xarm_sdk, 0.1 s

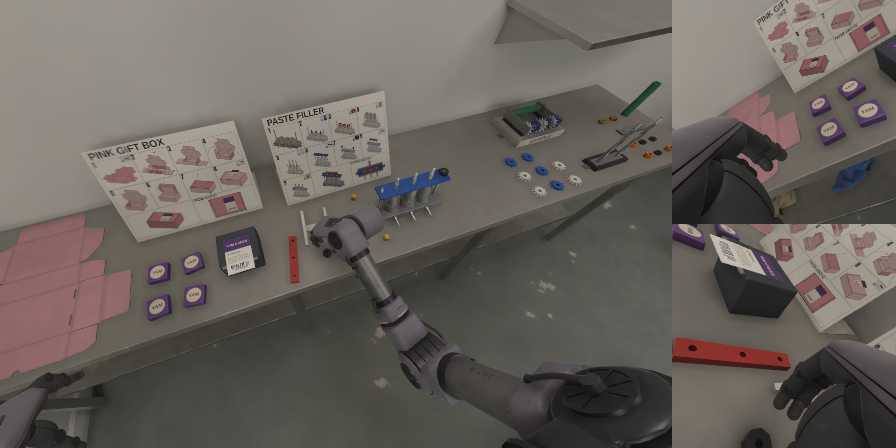R 541 -221 55, 0 0 -100, 90 43 0, 40, tips 15 19 124, 23 74 125, 5 74 125, -11 40 66, -27 38 60. L 443 359 216, 0 0 -100, -100 0 0, 96, tips 15 12 123, 26 -105 124, 5 -106 125, -16 -106 122, -40 -102 103. Base. Head -34 58. Camera 217 -39 776, 44 -30 -85, -56 -83 0
right.set_servo_cartesian([540.8, -221.4, 54.9, -179.8, -0.1, 115.7])
right.set_gripper_position(353)
right.move_thumb(14.9, 19.2, 124.4)
right.move_index(22.9, 74.3, 125.2)
right.move_middle(5.0, 74.0, 125.1)
right.move_ring(-11.3, 40.0, 66.1)
right.move_little(-27.0, 37.5, 59.9)
left.set_servo_cartesian([443.0, 358.6, 216.0, 180.0, 0.0, -90.0])
left.set_gripper_position(850)
left.move_thumb(15.0, 12.0, 123.1)
left.move_index(25.9, -105.4, 124.4)
left.move_middle(5.0, -106.2, 125.3)
left.move_ring(-16.1, -106.3, 121.7)
left.move_little(-39.7, -102.0, 103.2)
base.move(0.0, 0.0, 0.0)
head.move(-33.9, 57.9)

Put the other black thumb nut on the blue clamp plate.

right.set_servo_cartesian([540.8, -221.4, 51.0, -179.8, -0.1, 115.7])
right.set_gripper_position(356)
right.move_thumb(15.0, 19.3, 124.4)
right.move_index(22.8, 74.1, 125.2)
right.move_middle(5.0, 74.0, 125.2)
right.move_ring(-11.3, 40.0, 65.6)
right.move_little(-27.0, 37.5, 60.1)
base.move(-0.1, 0.1, 0.0)
